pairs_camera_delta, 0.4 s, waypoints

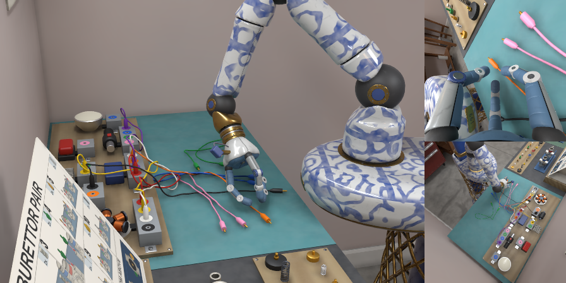R 104 131 1226, 32 88 -34, -29 43 85, 24, tips 0 -20 147, 17 10 147, -17 10 147. Base. Camera 1476, 1 -91 -41

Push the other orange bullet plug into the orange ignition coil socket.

position x=+10 y=+32 z=-7 grip=+1 thumb thumb_x=+0 thumb_y=+0 thumb_z=+0 index index_x=+1 index_y=+0 index_z=+0 middle middle_x=-1 middle_y=+0 middle_z=+0
